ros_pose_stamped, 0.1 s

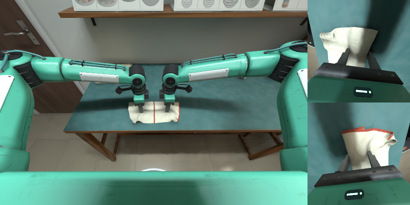R 512 -74 797, 0 0 -100, -100 -2 0, 55. L 510 68 797, 1 -1 -100, 100 3 1, 56. Base. Head 0 50. Camera 132 0 1285, 64 0 -77, 0 -100 0
right_pose: {position: {x: 0.5124, y: -0.0737, z: 0.7968}, orientation: {x: 0.715, y: -0.699, z: 0.000, w: 0.001}}
right_gripper: {position: 0.0551}
left_pose: {position: {x: 0.5098, y: 0.0680, z: 0.7973}, orientation: {x: 0.696, y: 0.718, z: -0.001, w: 0.007}}
left_gripper: {position: 0.0564}
base: {forward: 0.0000, left: 0.0000, turn_left: 0.000}
head: {pan: -0.002, tilt: 0.874}

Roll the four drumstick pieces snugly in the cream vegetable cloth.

right_pose: {position: {x: 0.5133, y: -0.0737, z: 0.7969}, orientation: {x: 0.715, y: -0.699, z: 0.001, w: 0.000}}
right_gripper: {position: 0.0550}
left_pose: {position: {x: 0.5103, y: 0.0680, z: 0.7974}, orientation: {x: 0.696, y: 0.718, z: -0.002, w: 0.006}}
left_gripper: {position: 0.0534}
base: {forward: -0.0001, left: 0.0000, turn_left: 0.000}
head: {pan: -0.002, tilt: 0.871}
